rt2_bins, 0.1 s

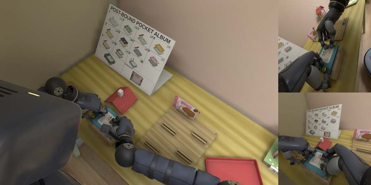R 405 103 89, 8 70 -71, 100 -10 1, 8, tips 15 35 124, 23 58 126, 6 58 125, -10 40 66, -21 39 60. L 415 195 70, 0 0 -100, -55 84 0, 21, tips 17 -22 107, 17 -72 108, 7 -44 74, -10 -41 65, -22 -39 59. Base. Camera 61 -177 896, 54 26 -80, 45 -89 2

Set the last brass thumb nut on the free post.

0 128 128 128 128 128 128 227 128 128 128 128 128 128 128 128 128 128 128 128 128 128 128 128 128 131 128 128 128 138 129 132 133 128 128 131 128 128 128 128 128 128 128 128 128 128 128 128
